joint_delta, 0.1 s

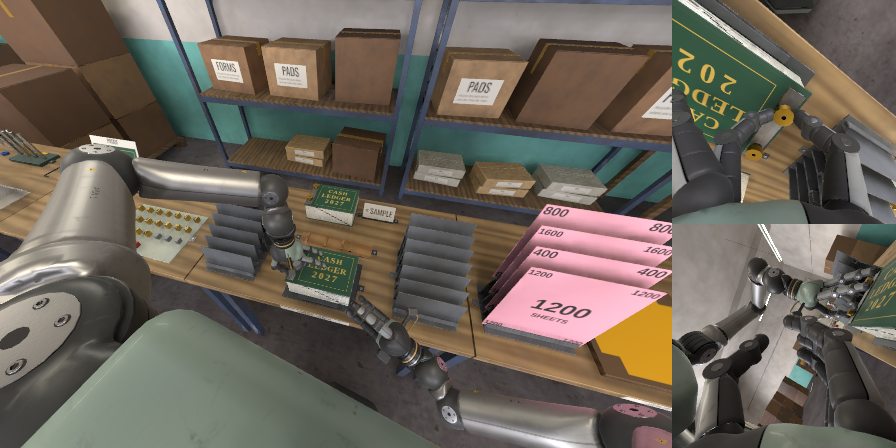R joints 45 29 -126 91 65 37 -143, 344 70 192, 14 90 41, 42 32 -85, 32, tips 0 -27 146, 23 9 146, 0 23 147, -23 23 147. L joints 85 63 -107 119 -72 -12 93, 408 317 112, 0 0 -100, -63 78 0, 19, tips 0 19 144, 23 -102 130, 0 -18 146, -23 -100 131. Torso joints 866. Base. Camera 126 34 750, 60 27 -75, 41 -91 0

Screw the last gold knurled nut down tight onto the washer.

R500500500500500500500499t500500500i500500500m500500500r500501500 L517499478501510504236484t500478490i500506505m500534481r500506505 B500500500
